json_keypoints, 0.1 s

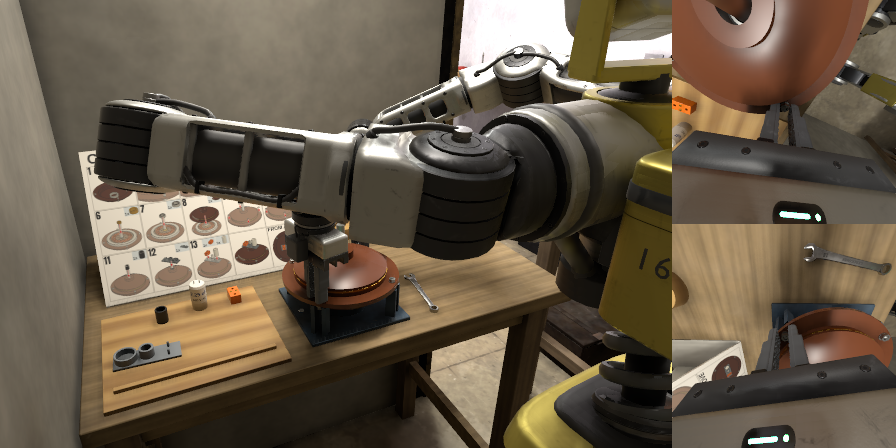R 507 36 90, 0 0 -100, -99 -16 0, 14. L 379 195 89, 0 0 -100, -99 -15 0, 13. Base. Camera -253 493 542, 80 -42 -42, -47 -88 -1
{"right": {"points": [506.7, 35.7, 209.9, 523.5, 38.5, 89.9, 490.3, 33.3, 89.9]}, "left": {"points": [379.1, 195.2, 209.5, 362.4, 192.3, 89.5, 395.3, 197.4, 89.5]}, "base": [0.0, 0.0, 0.000]}

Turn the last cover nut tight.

{"right": {"points": [508.9, 36.5, 209.9, 523.4, 46.1, 89.9, 494.6, 27.3, 89.8]}, "left": {"points": [377.1, 195.3, 209.4, 363.0, 185.8, 89.5, 390.9, 203.9, 89.4]}, "base": [0.1, 0.0, 0.000]}
